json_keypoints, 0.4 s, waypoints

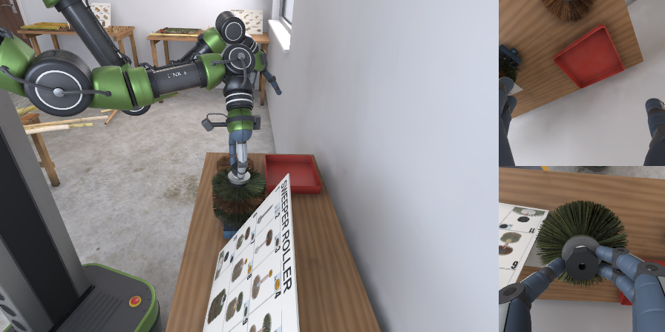R 592 169 210, 0 0 -100, -48 88 0, 36, tips 0 -28 146, 12 25 147, -12 25 147. L 557 487 274, 35 -13 -93, 34 94 0, 126, tips 0 85 140, 12 -84 141, -12 -84 141. Base. Camera 802 -397 601, -26 80 -54, 94 33 3
{"right": {"points": [592.4, 168.3, 330.3, 605.4, 144.3, 210.2, 579.0, 193.1, 210.4], "thumb": [0.0, -27.6, 145.7], "index": [11.5, 25.0, 147.0], "middle": [-11.5, 25.1, 146.6]}, "left": {"points": [514.9, 502.1, 385.6, 581.8, 555.7, 274.3, 532.7, 418.1, 274.4], "thumb": [0.0, 85.0, 139.9], "index": [11.5, -83.9, 140.9], "middle": [-11.5, -83.9, 140.9]}, "base": [0.0, 0.0, 0.000]}

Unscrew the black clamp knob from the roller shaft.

{"right": {"points": [592.9, 167.7, 331.6, 606.4, 156.7, 211.5, 578.6, 179.9, 211.7], "thumb": [0.0, -17.7, 142.6], "index": [11.5, 16.6, 144.1], "middle": [-11.5, 17.3, 144.5]}, "left": {"points": [514.9, 502.1, 385.7, 581.7, 555.6, 274.3, 532.6, 418.0, 274.6], "thumb": [0.0, 85.3, 139.8], "index": [11.5, -84.5, 140.8], "middle": [-11.5, -84.5, 140.8]}, "base": [0.1, 0.1, 0.000]}
